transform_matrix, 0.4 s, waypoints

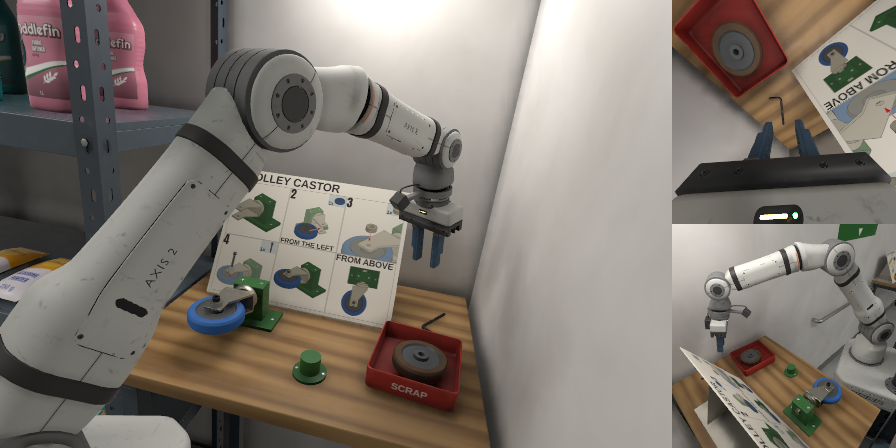R 562 433 170, 13 12 -99, -62 78 1, 31. Base. Camera 290 -273 469, 11 94 -32, 99 -9 10
matrix: -0.773 -0.621 0.126 0.562 -0.610 0.784 0.115 0.433 -0.171 0.012 -0.985 0.170; gripper: 0.031
base: 0.000 0.000 0.000

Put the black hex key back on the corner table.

matrix: -0.723 -0.625 0.294 0.490 -0.563 0.780 0.274 0.392 -0.400 0.032 -0.916 0.174; gripper: 0.060
